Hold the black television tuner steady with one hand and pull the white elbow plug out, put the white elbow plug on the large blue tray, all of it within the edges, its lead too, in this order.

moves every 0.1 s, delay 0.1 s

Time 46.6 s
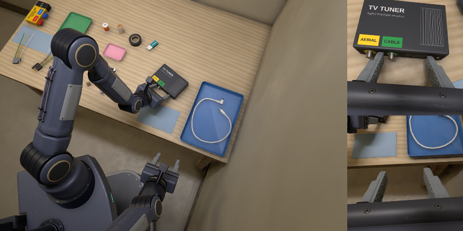C572 R496714281524570567594500466060e456605210 L489750363547571553575500433069e437635339

L515499521
L519499525
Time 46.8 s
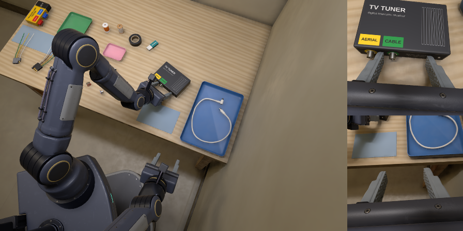C572 R496714281524570567594500466060e456605210 L492751368547571553575500433069e437635339

L521498527
L521498527
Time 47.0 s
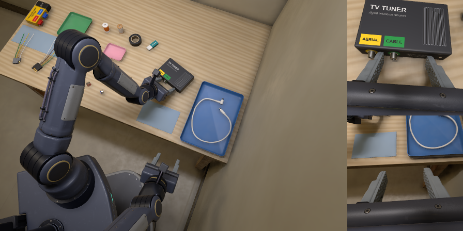C572 R496714281524570567594500466060e456605210 L496751373547571553575500433069e439636340

L521498528
L520499528
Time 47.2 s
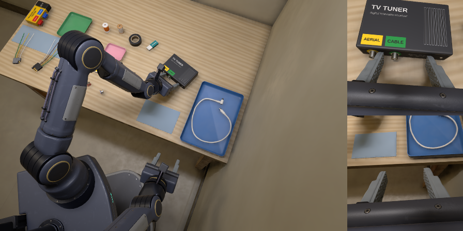C572 R496714281524570567594500466060e456605210 L500751379547571553575500433069e441638340

L521498528
L520498527501501499500
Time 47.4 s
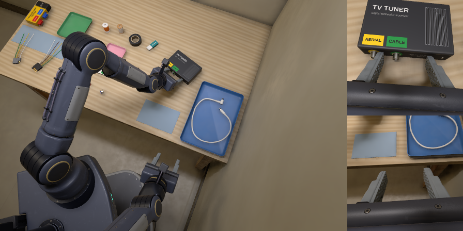C572 R496714281524570567594500466060e456605210 L505750385547571553575500433069e443640340

L518499525
L514499520
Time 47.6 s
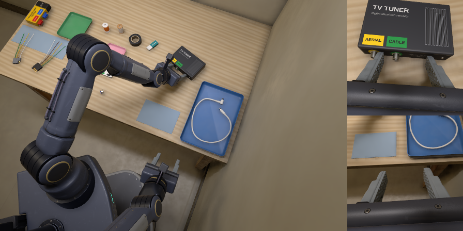C572 R496714281524570567594500466060e456605210 L508750390548571552574500433069e444642340

L511498514500500500500
L505498507
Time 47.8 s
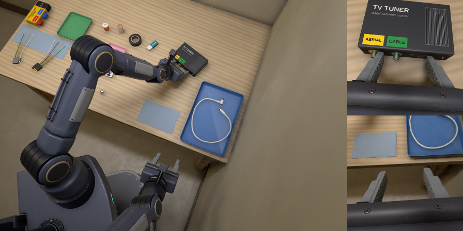C572 R496714281524570567594500466060e456605210 L511750394548571552574500433069e446643340

hold
hold
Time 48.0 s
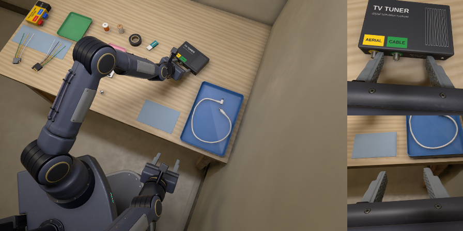C572 R496714281524570567594500466060e456605210 L512750395548571552574500433069e446644340

L494495493
L489491487e494487496
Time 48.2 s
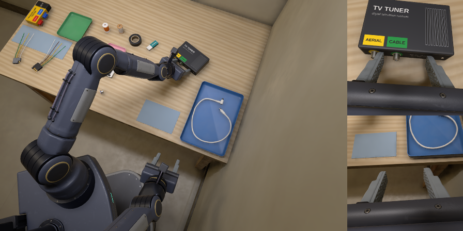C572 R496714281524570567594500466060e456605210 L511750394548571552574500433069e446643340

L483482481e489479493
L480476477e485473491
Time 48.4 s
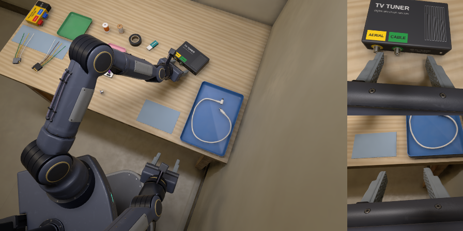C572 R496714281524570567594500466060e456605210 L508747390548571552574500433069e444639338

L478469474e482466486
L478464474
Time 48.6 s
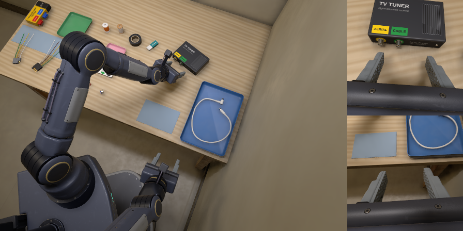C572 R496714281524570567594500466060e456605210 L502739384548571552574500433069e440632336

L478461475
L479461476
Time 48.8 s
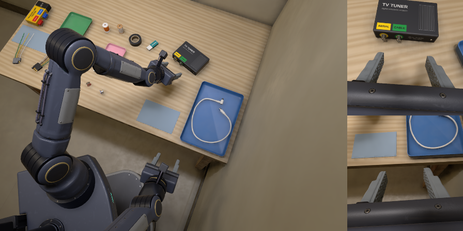C572 R496714281524570567594500466060e456605210 L499733380548570553574500433069e435624332

L481463479
L484468483
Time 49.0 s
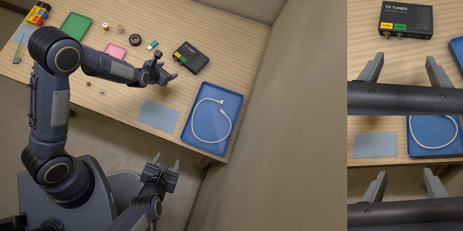C572 R496714281524570567594500466060e456605210 L495725376548570552574500433069e430617326

L489475487
L493483491
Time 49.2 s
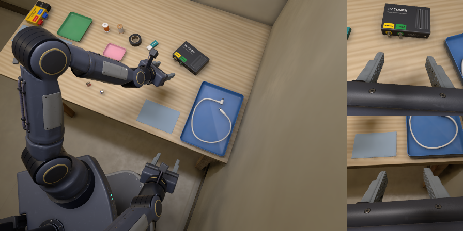C572 R496714281524570567594500466060e456605210 L492719373548571552574500433069e427613322

L496491495
hold
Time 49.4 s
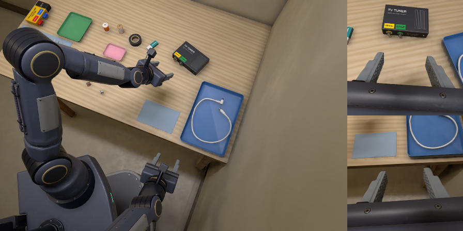C572 R496714281524570567594500466060e456605210 L492718372548571552574500433069e426611320

hold
hold
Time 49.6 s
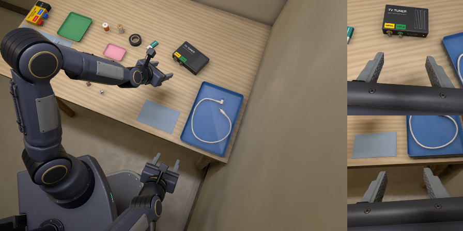C572 R496714281524570567594500466060e456605210 L492718372548571552574500433069e426611320

hold
hold
